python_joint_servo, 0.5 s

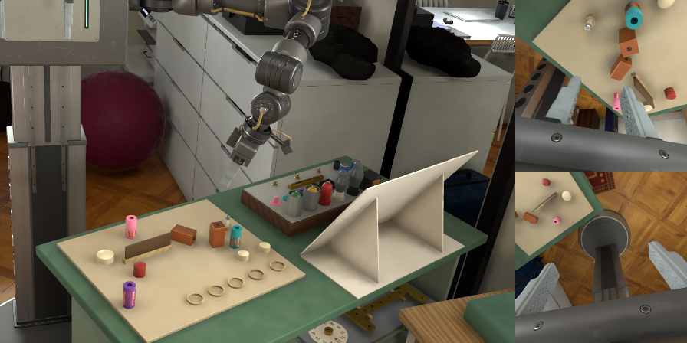R joints 130 11 -86 112 -84 41 -165, 383 -53 508, 0 0 -100, 0 -100 0, 110. L joints 93 61 -113 107 -65 17 15, 413 371 177, -19 -31 -93, 86 -51 -1, 48. Torso joints 894. Base. Camera 1734 -133 925, -82 36 -46, 34 93 12
right.servo_j([2.271, 0.186, -1.500, 1.962, -1.464, 0.709, -2.872])
right.gripper.move(0.110)
left.servo_j([1.630, 1.067, -1.974, 1.860, -1.142, 0.294, 0.254])
left.gripper.move(0.048)
torso.move(0.894)
base.move(0.000, 0.000, 0.000)

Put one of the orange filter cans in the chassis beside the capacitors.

right.servo_j([2.274, 0.182, -1.498, 1.958, -1.465, 0.713, -2.872])
left.servo_j([1.495, 0.825, -1.970, 1.672, -1.071, 0.349, 0.137])
